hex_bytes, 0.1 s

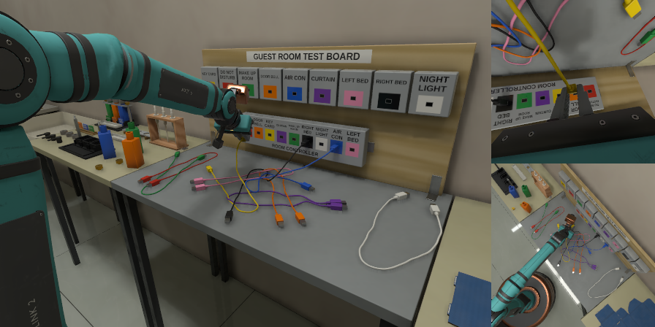R -23 318 974, 28 67 69, -93 0 37, 16. Camera 446, -2 39 92, 100 5 0

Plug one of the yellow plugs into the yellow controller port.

7DC7CC8508617B0847FFF
